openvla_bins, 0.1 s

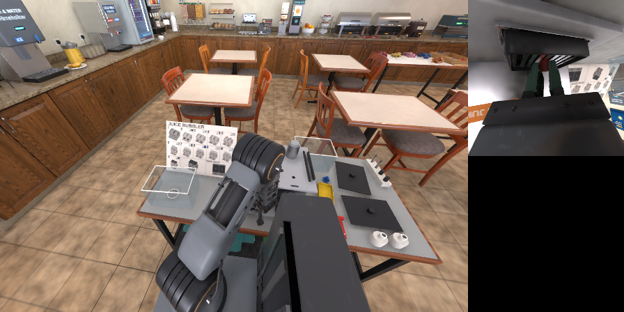R 85 209 857, -22 16 96, -93 25 -26, 13. Base. Head -83 43. Camera 1530, 0 -73 -68

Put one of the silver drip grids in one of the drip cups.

128 128 128 128 128 128 75 128 128 128 128 128
